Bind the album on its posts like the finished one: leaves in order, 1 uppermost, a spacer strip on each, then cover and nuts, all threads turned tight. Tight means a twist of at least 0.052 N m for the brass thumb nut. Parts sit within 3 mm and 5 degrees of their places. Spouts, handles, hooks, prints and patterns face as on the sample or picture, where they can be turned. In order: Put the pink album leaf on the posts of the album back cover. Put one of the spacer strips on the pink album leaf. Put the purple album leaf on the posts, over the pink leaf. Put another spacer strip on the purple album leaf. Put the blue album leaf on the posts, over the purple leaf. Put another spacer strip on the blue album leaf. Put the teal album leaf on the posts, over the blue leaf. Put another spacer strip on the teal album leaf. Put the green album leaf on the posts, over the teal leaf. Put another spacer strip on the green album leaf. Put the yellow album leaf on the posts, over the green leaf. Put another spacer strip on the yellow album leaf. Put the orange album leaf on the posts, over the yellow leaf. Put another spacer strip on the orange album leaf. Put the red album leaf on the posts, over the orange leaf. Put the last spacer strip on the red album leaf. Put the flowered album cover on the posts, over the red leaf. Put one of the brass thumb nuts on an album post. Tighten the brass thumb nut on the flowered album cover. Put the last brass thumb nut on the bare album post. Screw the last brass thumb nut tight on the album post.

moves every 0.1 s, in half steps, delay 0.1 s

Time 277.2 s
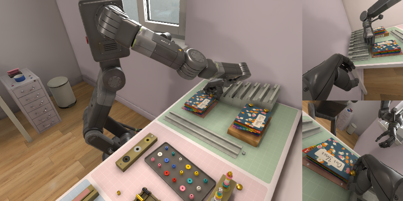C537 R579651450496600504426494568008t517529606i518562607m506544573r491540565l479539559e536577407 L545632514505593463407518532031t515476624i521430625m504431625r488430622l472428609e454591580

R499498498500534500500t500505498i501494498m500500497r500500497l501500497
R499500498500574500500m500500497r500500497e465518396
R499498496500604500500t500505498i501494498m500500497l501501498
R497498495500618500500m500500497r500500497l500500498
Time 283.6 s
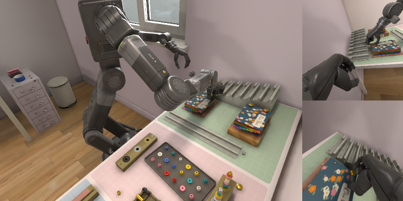C537 R580650449504600504570494571006t517531606i518562608m507545562r490542556l478542551e514585371 L546632514505593463407518532031t515476624i521430625m504431625r488430622l472428609e454591580

R496500501500532502500
R496500501500568502500
R496500501498594500500
R496498501498604500500
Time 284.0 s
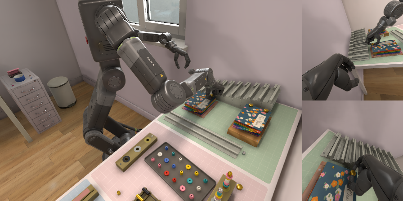C537 R580651449504600503588495548006t517532606i518562608m507545562r490542556l478542551e511589372 L546632514505593463407518532031t515476624i521430625m504431625r488430622l472428609e454591580

R498498501498608500500
R498498501498610500500
R498498501498610500500
R496500501498610500500
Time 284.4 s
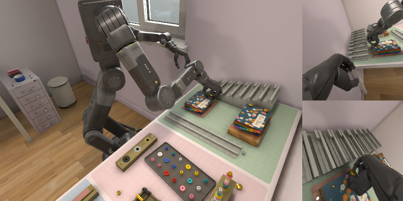C537 R579651449505600499597495477006t517531606i518562608m507545562r490542556l478542551e504604389 L545632514505593463407518532031t515476624i521430625m504431625r488430622l472428609e454591580

R498498501498606500500e515516621
R498498501498594500500
R498498501498562500500
hold
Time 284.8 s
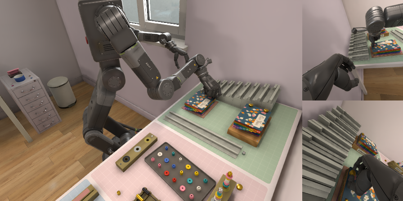C537 R579651449504600496561495421006t517532606i518562608m507545562r490542556l478542551e505608413 L545632514505593463407518532031t515476624i521430625m504431625r488430622l472428609e454591580

R496498499500506502500
hold
hold
R498498500500504500500t501503498i501496498r500501500
